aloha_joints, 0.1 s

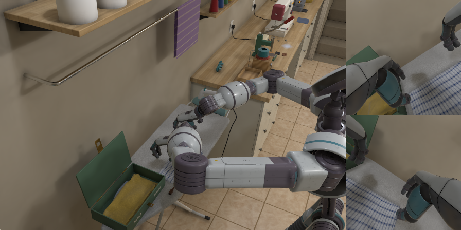R joints 83 43 -84 106 41 -70 67, 732 -115 1012, 3 0 -100, 100 3 3, 50, tips 21 23 153, 30 93 154, 6 93 154. L joints 107 39 -115 106 46 -60 87, 730 103 1013, 3 0 -100, -100 -2 -3, 50, tips 21 -23 153, 30 -93 154, 6 -93 154. Torso joints 553. Base. Camera 93 1224 2210, 38 -72 -59, -88 -48 2
[1.861, 0.676, -2.000, 1.855, 0.809, -1.045, 1.519, 0.42, 0.021, -0.023, 0.153, 0.030, -0.093, 0.154, 0.006, -0.093, 0.154, 1.444, 0.757, -1.459, 1.851, 0.707, -1.225, 1.174, 0.42, 0.021, 0.023, 0.153, 0.030, 0.093, 0.154, 0.006, 0.093, 0.154, 0.553, 0.000, 0.000, 0.000]

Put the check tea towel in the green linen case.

[1.844, 0.664, -2.001, 1.835, 0.804, -1.046, 1.523, 0.42, 0.021, -0.023, 0.153, 0.030, -0.093, 0.154, 0.006, -0.093, 0.154, 1.435, 0.746, -1.461, 1.826, 0.712, -1.214, 1.164, 0.42, 0.021, 0.023, 0.153, 0.030, 0.093, 0.154, 0.006, 0.093, 0.154, 0.553, 0.000, 0.000, 0.000]
